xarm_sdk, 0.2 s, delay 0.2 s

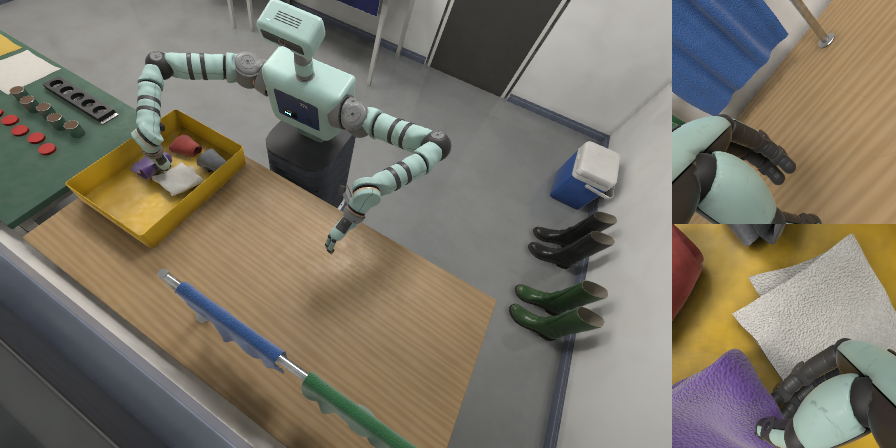R 513 -393 864, -5 -76 -65, 4 64 -76, 6, tips 14 30 104, 18 48 104, 4 48 104. L 513 382 972, 0 0 -100, -99 16 0, 36, tips 13 -15 105, 18 -64 105, 4 -64 105. Base. Camera 954 526 1832, -50 -17 -85, -47 88 10
right.set_servo_cartesian([513.5, -392.6, 864.1, -130.2, -0.2, 176.6])
right.set_gripper_position(60)
right.move_thumb(14.1, 29.6, 104.3)
right.move_index(18.1, 47.5, 104.4)
right.move_middle(3.7, 48.3, 104.2)
left.set_servo_cartesian([513.4, 382.1, 971.9, -180.0, -0.2, -99.2])
left.set_gripper_position(380)
left.move_thumb(12.7, -15.1, 104.5)
left.move_index(17.6, -63.7, 105.4)
left.move_middle(3.6, -63.7, 105.4)
base.move(0.0, 0.0, 0.0)

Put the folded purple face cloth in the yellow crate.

right.set_servo_cartesian([514.4, -383.2, 849.9, -132.7, 0.0, 176.1])
right.set_gripper_position(0)
right.move_thumb(14.2, 45.3, 98.0)
right.move_index(17.3, 38.8, 101.1)
right.move_middle(3.8, 44.8, 102.8)
left.set_servo_cartesian([513.5, 382.1, 971.8, -180.0, -0.2, -99.2])
left.set_gripper_position(377)
left.move_thumb(12.5, -15.0, 104.5)
left.move_index(17.7, -64.4, 105.4)
left.move_middle(3.6, -63.6, 105.4)
base.move(-0.1, 0.1, 0.0)
